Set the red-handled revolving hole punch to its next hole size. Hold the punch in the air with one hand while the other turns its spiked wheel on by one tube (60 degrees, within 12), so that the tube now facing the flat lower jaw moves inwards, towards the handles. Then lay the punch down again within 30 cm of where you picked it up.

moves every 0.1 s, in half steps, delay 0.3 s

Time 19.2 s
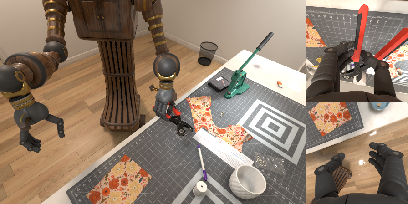C547 R416634329522594474414506450062t500459645i523539646m500539646r477539646e395606426 L529653377506596474566515574010t500515645i523488646m500487647r477486646e535637468

L581528538511450512500
L577538537514450512500
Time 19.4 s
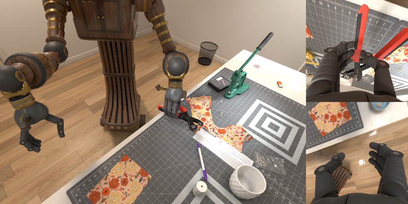C547 R416634329522594474414506450062t500459645i523539646m500539646r477539646e395606426 L538655381506597478549516586010t500515645i523488646m500487647r477486646e546632472

L569550533514454512500
L560562528513460509500
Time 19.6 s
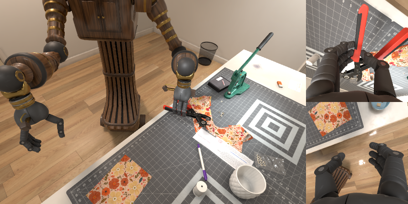C547 R416634329522594474414506450062t500459645i523539646m500539646r477539646e395606426 L548658385504599484531514594010t500515645i523488646m500487647r477486646e554628476

L541564520509476505500
L524558512503490500500
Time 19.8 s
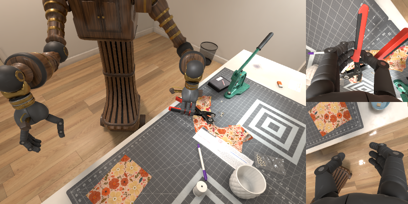C547 R416634329522594474414506450062t500459645i523539646m500539646r477539646e395606426 L556663389502599490512510599010t500515645i523488646m500487647r477486646e559624479

L510542506
L503526503
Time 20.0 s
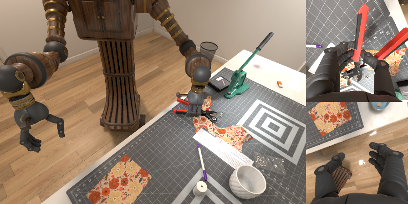C547 R416634329522594474414506450062t500459645i523539646m500539646r477539646e395606426 L562670392499600495498505600010t500515645i523488646m500487647r477486646e560624481

L499514502
L499508502500500500500
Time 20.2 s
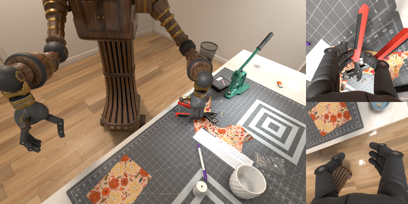C547 R416634329522594474414506450062t500459645i523539646m500539646r477539646e395606426 L564677393499600495496505600010t500515645i523488646m500487647r477486646e558625481

hold
hold
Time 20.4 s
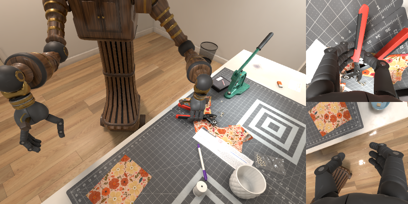C547 R416634329522594474414506450062t500459645i523539646m500539646r477539646e395606426 L564679393499600495496505600010t500515645i523488646m500487647r477486646e558626482

hold
L499500502t500487494i500506498m500507497r500509496
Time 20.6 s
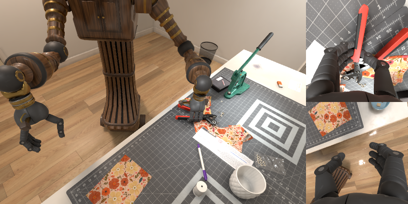C547 R416634329522594474414506450062t500459645i523539646m500539646r477539646e395606426 L564680393499600495496505600010t500515644i523488646m500487647r477486646e558626482

Lt500499500i500501500m500501500r500501500
Lt500501500i500499500m500499500r500499500
Lt500502500i500497500m500497500r500498500
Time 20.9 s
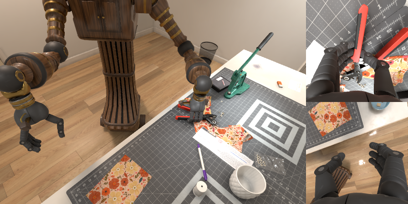C547 R416634329522594474414506450062t500459645i523539646m500539646r477539646e395606426 L564680393499600495496505600010t500515645i523488646m500487647r477486646e557627482

Lt500503500i500496500m500496500r500496500
Lt500508500i500491500m500491500r500492500
